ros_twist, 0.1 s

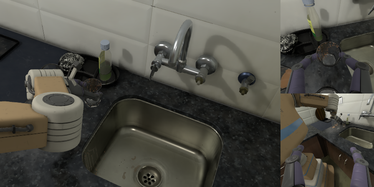R 306 -85 1107, -18 92 -34, 97 11 -20, 126, tips 0 -74 146, 0 74 147. L 447 605 909, 65 40 -64, 53 -85 0, 55, tips 0 41 146, 0 -30 146. Camera 292 -90 1643, 30 62 -73, 93 -37 7

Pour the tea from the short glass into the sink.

right_twist: {linear: {x: 0.000, y: 0.000, z: 0.000}, angular: {x: 0.00, y: 0.00, z: 0.00}}
right_gripper: {position: 0.126}
right_thumb: {thumb_x: 0.000, thumb_y: 0.000, thumb_z: 0.000}
right_index: {index_x: 0.000, index_y: 0.000, index_z: 0.000}
left_twist: {linear: {x: 0.001, y: 0.000, z: -0.006}, angular: {x: 0.00, y: 0.00, z: 0.00}}
left_gripper: {position: 0.040}
left_thumb: {thumb_x: 0.000, thumb_y: 0.000, thumb_z: 0.000}
left_index: {index_x: 0.000, index_y: 0.000, index_z: 0.000}
